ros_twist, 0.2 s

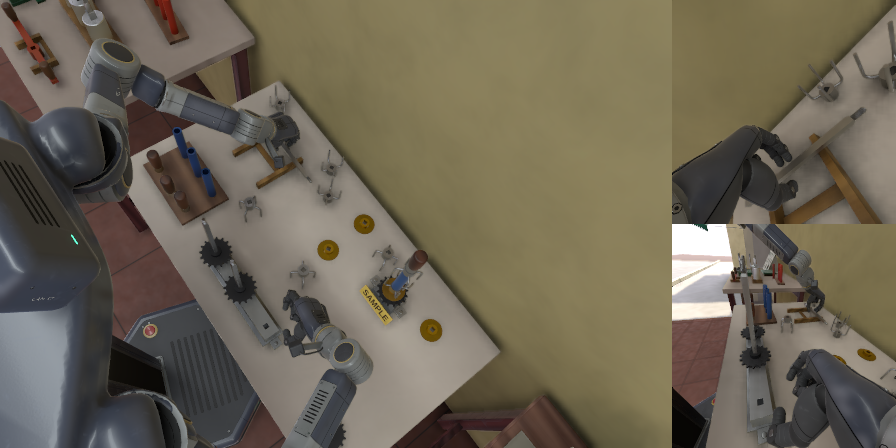R 322 -36 841, -52 16 -84, 27 96 2, 25, tips 17 19 106, 17 75 107, 6 44 74, -10 41 65, -21 39 60. L 468 449 775, -5 17 -98, -95 -30 0, 26, tips 15 -26 124, 24 -67 125, 6 -68 125, -10 -40 66, -21 -39 60. Base. Camera 255 -243 1946, 22 33 -92, 94 -33 10

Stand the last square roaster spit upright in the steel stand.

right_twist: {linear: {x: 0.038, y: -0.229, z: -0.027}, angular: {x: 0.00, y: 0.02, z: -0.11}}
right_gripper: {position: 0.026}
right_thumb: {thumb_x: 0.000, thumb_y: 0.000, thumb_z: 0.000}
right_index: {index_x: 0.000, index_y: 0.000, index_z: 0.000}
right_middle: {middle_x: 0.000, middle_y: 0.000, middle_z: 0.000}
right_ring: {ring_x: 0.000, ring_y: 0.000, ring_z: 0.000}
right_little: {little_x: 0.000, little_y: 0.000, little_z: 0.000}
left_twist: {linear: {x: 0.000, y: 0.000, z: 0.000}, angular: {x: 0.00, y: 0.00, z: 0.00}}
left_gripper: {position: 0.026}
left_thumb: {thumb_x: 0.000, thumb_y: 0.000, thumb_z: 0.000}
left_index: {index_x: 0.000, index_y: 0.000, index_z: 0.000}
left_middle: {middle_x: 0.000, middle_y: 0.000, middle_z: 0.000}
left_ring: {ring_x: 0.000, ring_y: 0.000, ring_z: 0.000}
left_little: {little_x: 0.000, little_y: 0.000, little_z: 0.000}
cmd_vel: {linear: {x: 0.000, y: 0.000}, angular: {z: 0.00}}
